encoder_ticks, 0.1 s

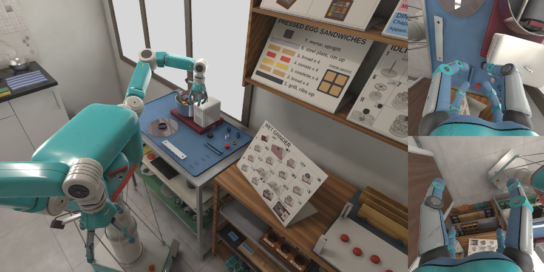R joints 9 147 9 107 -31 87 109, 314 -367 396, 0 0 -100, 0 100 0, 126, tips 0 -73 123, 72 0 123, 0 72 123, -72 0 123. L joints 63 121 -67 102 -61 88 112, 283 581 238, -6 -11 -99, -43 90 -7, 40, tips 0 27 123, 27 0 123, 0 -27 123, -27 0 123. Torso joints 417. Base. Camera 667 -666 1035, -21 75 -63, 96 27 0
2147,3721,2152,3266,1695,3035,3290,126,0,-73,123,72,0,123,0,72,123,-72,0,123,2760,3426,1288,3203,1355,3050,3327,40,0,27,123,27,0,123,0,-27,123,-27,0,123,417,0,0,2048

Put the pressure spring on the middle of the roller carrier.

2146,3721,2153,3266,1696,3035,3290,126,0,-73,123,72,0,123,0,72,123,-72,0,123,2752,3305,1331,3153,1292,3051,3451,41,0,27,123,27,0,124,0,-27,123,-27,0,124,417,0,0,2048
